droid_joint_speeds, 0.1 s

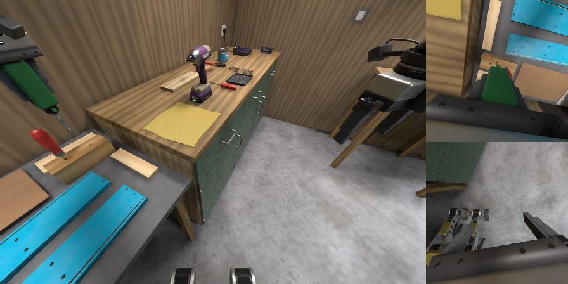R joints 130 73 -110 114 108 -102 -154, 361 -330 261, 0 0 -100, 26 -97 0, 110. L joints -35 133 27 68 -55 89 -116, 473 454 302, 1 3 -100, -89 45 1, 42. Torso joints 386. Base. Head 0 44. Camera 122 0 463, 72 0 -70, 0 -100 0

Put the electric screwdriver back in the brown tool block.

[0.01, 0.01, 0.00, 0.02, 0.00, -0.01, 0.01, 0.00, -0.62, 0.06, 0.09, -0.42, 0.09, -0.33, -0.40, 0.71, 0.001, 0.000, 0.000, 0.00, 0.00, 0.00]
